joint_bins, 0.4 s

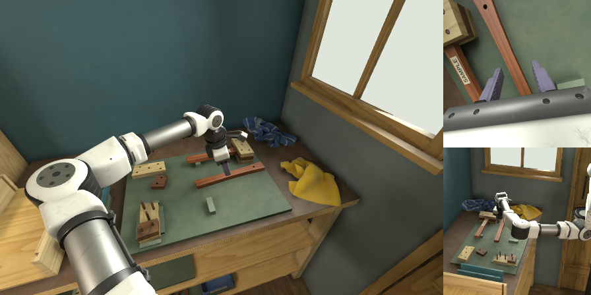R joints -33 98 90 98 77 75 33, 750 -201 103, 4 -25 -97, -99 12 -7, 51. Torso joints 630. Base. Camera 253 -26 595, 76 -24 -61, -30 -95 0

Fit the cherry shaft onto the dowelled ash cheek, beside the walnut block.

152 121 134 103 128 118 96 118 128 128 128 128
